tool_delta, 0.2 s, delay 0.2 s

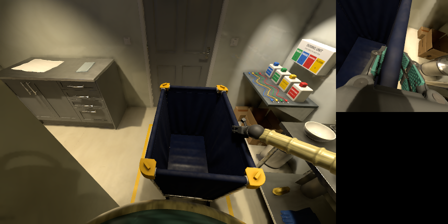R 517 778 660, 3 72 70, 100 4 -8, 37. Base. Head 5 42. Camera 768, -1 67 74, 100 1 0

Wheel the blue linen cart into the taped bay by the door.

R500492499506500494491 B521500501
